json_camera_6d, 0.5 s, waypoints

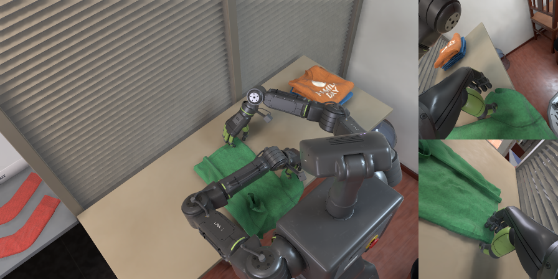R 120 7 1576, 12 60 79, -86 45 -22, 36, tips 15 22 124, 21 72 125, 4 72 125, -13 73 122, -27 74 110. L 315 121 1433, 12 59 80, -70 62 -36, 36, tips 15 -22 125, 21 -72 125, 4 -72 125, -13 -73 122, -28 -75 109. Base. Camera 1290, -12 -60 -79
{"right": {"position": [0.120, 0.007, 1.576], "rotation": [0.489, 0.656, -0.575, -0.864, 0.454, -0.218], "gripper": 0.036, "thumb": [0.015, 0.022, 0.124], "index": [0.021, 0.072, 0.125], "middle": [0.004, 0.072, 0.125], "ring": [-0.013, 0.073, 0.122], "little": [-0.027, 0.074, 0.110]}, "left": {"position": [0.315, 0.121, 1.433], "rotation": [0.703, 0.519, -0.486, -0.701, 0.617, -0.356], "gripper": 0.036, "thumb": [0.015, -0.022, 0.125], "index": [0.021, -0.072, 0.125], "middle": [0.004, -0.072, 0.125], "ring": [-0.013, -0.073, 0.122], "little": [-0.028, -0.075, 0.109]}, "base": [0.000, 0.000, 0.000]}

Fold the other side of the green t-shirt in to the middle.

{"right": {"position": [0.121, 0.011, 1.581], "rotation": [0.489, 0.656, -0.574, -0.864, 0.453, -0.218], "gripper": 0.036, "thumb": [0.015, 0.021, 0.124], "index": [0.021, 0.072, 0.125], "middle": [0.004, 0.072, 0.125], "ring": [-0.013, 0.073, 0.122], "little": [-0.027, 0.075, 0.110]}, "left": {"position": [0.319, 0.128, 1.443], "rotation": [0.704, 0.519, -0.485, -0.701, 0.618, -0.357], "gripper": 0.036, "thumb": [0.015, -0.022, 0.125], "index": [0.021, -0.072, 0.125], "middle": [0.004, -0.072, 0.125], "ring": [-0.013, -0.073, 0.122], "little": [-0.028, -0.074, 0.109]}, "base": [0.000, 0.000, 0.000]}
